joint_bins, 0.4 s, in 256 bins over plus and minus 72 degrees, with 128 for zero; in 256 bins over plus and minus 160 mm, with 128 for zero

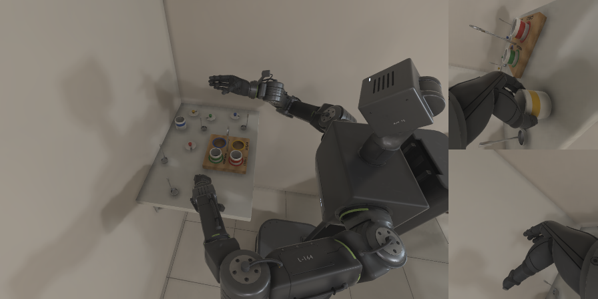R joints 35 54 -9 142 18 -72 141, 506 -241 382, 80 60 9, 60 -80 -3, 81, tips 13 -10 103, 18 89 104, 3 90 105, -11 90 102, -24 88 86. L joints 99 28 -119 97 98 -19 -39, 543 -6 46, 42 -7 -91, 9 100 -3, 49, tips 12 -9 104, 18 -70 105, 3 -71 105, -10 -66 102, -23 -67 92. Torso joints 699. Camera 387 398 804, 9 -64 -77, -99 -15 1

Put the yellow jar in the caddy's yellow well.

128 128 128 128 128 128 128 255 128 128 128 128 128 128 128 128 128 128 128 128 128 128 128 130 129 130 129 130 125 127 104 128 125 127 128 131 127 128 130 127 128 129 127 128 128 128 128
